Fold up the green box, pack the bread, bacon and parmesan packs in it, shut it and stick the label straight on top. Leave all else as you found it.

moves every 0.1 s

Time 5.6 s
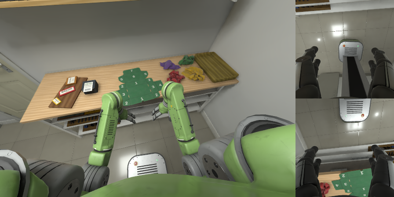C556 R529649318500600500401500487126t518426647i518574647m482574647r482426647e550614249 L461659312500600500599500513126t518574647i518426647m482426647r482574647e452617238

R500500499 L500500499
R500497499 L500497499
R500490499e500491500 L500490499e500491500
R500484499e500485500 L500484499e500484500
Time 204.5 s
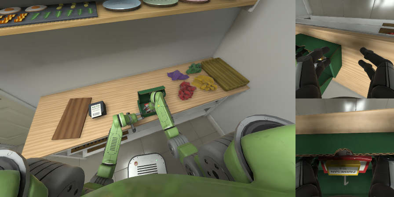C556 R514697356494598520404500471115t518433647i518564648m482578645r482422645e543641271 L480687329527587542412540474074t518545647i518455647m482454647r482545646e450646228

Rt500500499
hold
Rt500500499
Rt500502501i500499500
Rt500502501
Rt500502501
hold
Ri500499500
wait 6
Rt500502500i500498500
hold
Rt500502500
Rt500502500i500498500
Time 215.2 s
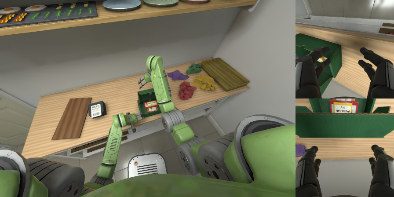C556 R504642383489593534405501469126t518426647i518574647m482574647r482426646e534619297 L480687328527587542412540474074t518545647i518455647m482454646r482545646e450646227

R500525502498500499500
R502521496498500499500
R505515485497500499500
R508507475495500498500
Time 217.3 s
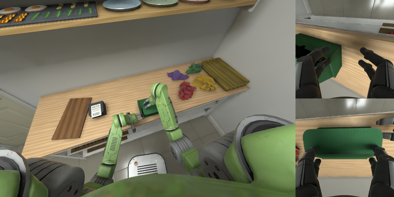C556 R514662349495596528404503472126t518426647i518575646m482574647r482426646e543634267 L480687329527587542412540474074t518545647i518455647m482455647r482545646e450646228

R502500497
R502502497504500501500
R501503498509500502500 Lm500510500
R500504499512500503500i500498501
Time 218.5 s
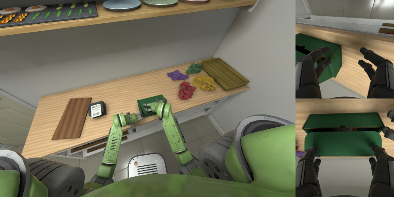C556 R514665349484576564404502473126t518426647i518574646m482574647r482426646e553642243 L480687329527587542412540474074t518545647i518455647m482455647r482545646e450646228

R499507505509500502500i500497502
R499506504506501501500
hold
Lm500508501
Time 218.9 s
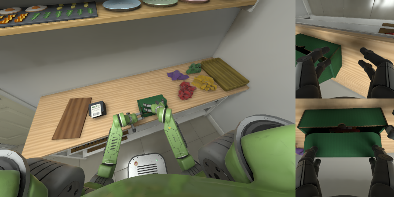C556 R514666349481569570404502472126t518426647i518575647m482574647r482426646e555642238 L480687329527587542412540474074t518545647i518455647m482456646r482545646e450646228

hold
Ri500496501
R500505502502501500500
R501509500506501501500i500496501 Lm500507500
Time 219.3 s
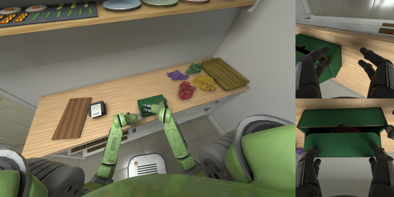C556 R514666349481569570404502472126t518426647i518575646m482574647r482426646e556642237 L480687329527587542412540474074t518545647i518455647m482455647r482545646e450646228

R502512498508502501500
R502513496508502501500i500495502
R502512496507501501500 Lm500507501
R502512496506501501500
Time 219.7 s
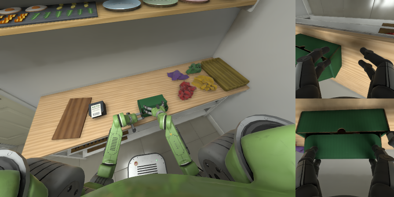C556 R515670347480561577404502473126t518426647i518575646m482574647r482426646e560642230 L480687329527587542412540474074t518545647i518455647m482455646r482545646e450646228

R502511496i500495502
R502510495i500494502
R502507497499500499500
Rm500501500
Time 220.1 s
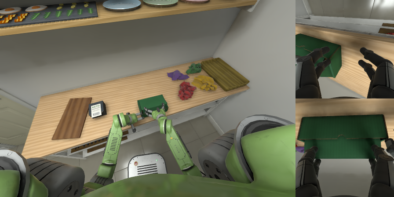C556 R515673345479558579404502473126t518426647i518573647m482573647r482426646e562641227 L480687329527587542412540474074t518545647i518455647m482455646r482545646e450646228

R501503501 Lm500507501
Ri500497501
hold
R501502501497500499500
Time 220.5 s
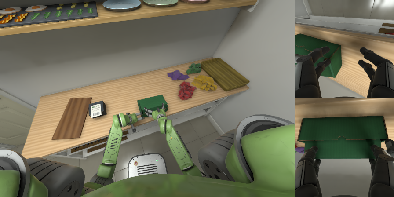C556 R516674345479559578404502473126t518426647i518572647m482574647r482426646e562641227 L480687329527587542412540474074t518545647i518455647m482455646r482545646e450646228

R501503500490500497500i500498501
R501506499483500495500
R501507499481499494500i500502499
R501509499481499495500i500503499 Lm500506501
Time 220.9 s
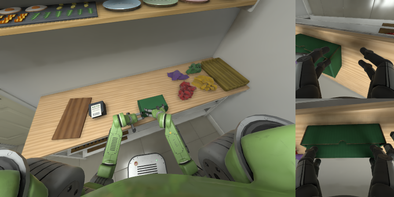C556 R516676344483574565404502473126t518426647i518571648m482575646r482426646e558642234 L480687329527587542412540474074t518545647i518455647m482455646r482545646e450646228

R501511499481499495500i500503499
R500512500482499495500m500499500
R500511500485499496500
R500510500488500497500
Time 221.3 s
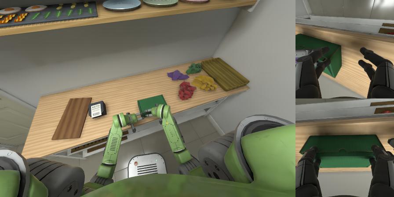C556 R516681343487588546404500471126t518426647i518574647m482575646r482426646e552643245 L480687328527587542412540474074t518545647i518455647m482455646r482545646e450646228

R500510500492500498500
R500507500
hold
Rm500499501
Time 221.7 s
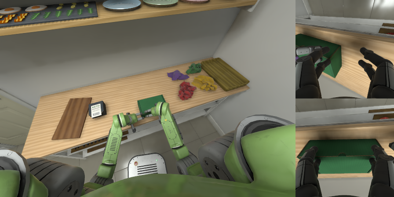C556 R516683342488591539404500471126t518426647i518574647m482574646r482425646e551643248 L480687328527587542412540474074t518545647i518455647m482455647r482545646e450646228

hold
hold
R501503501 L500500500
R501504501m500499500r500501501 L500495499m500505501
L499487497m500505501
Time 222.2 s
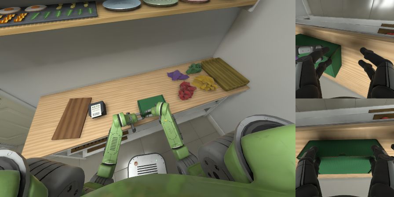C556 R517684342488591540404500471126t518426647i518574647m482575646r482425646e551643247 L480685328526587541412539473074t518545647i518455647m482459647r482545646e450646228

R500502500 L498481495m500499500
L498485496m500496499
R500502500499500500500m500498501 Lm500495499
Rm500498501r500502501
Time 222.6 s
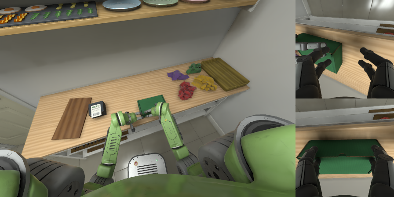C556 R516684342488591539404500471126t518426647i518574647m482575646r482425647e551643247 L479681327526588540412538473074t518545647i518455647m482456647r482545646e450646228

hold
Rm500497501r500503500
hold
hold
L500501500
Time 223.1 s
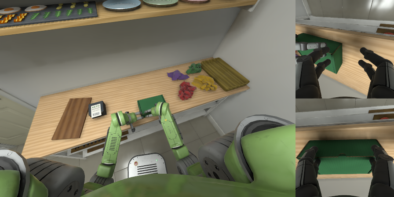C556 R516684342488591539404500471126t518426647i518574647m482575646r482425646e551643247 L479681327526588540412538473074t518545647i518455647m482455647r482545646e450646228

hold
Rr500503502 L500500500
Rm500496501
Rr500504502
R500496501 L497493498500501502500t500494500i500506500m500506500r500494500
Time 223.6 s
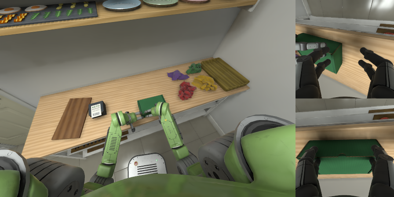C556 R516684342488591539404500471126t518426647i518574647m482575646r482425646e551643247 L479681327526588540412538473074t518545647i518455647m482455647r482545646e450646228

R500486502498500499500m500496502 L490480496501503504500t500489500i500511500m500511500r500489500
R503479504497499499500m500499501 L486476497502506508500t500488500i500512500m500512500r500488500
R509478504497499498500m500502500r500499500 L486483501503508512500t500488500i500512500m500512500r500488500
R520483505497497498500r500498499 L487491504504510516500t500490500i500511500m500512500r500488500
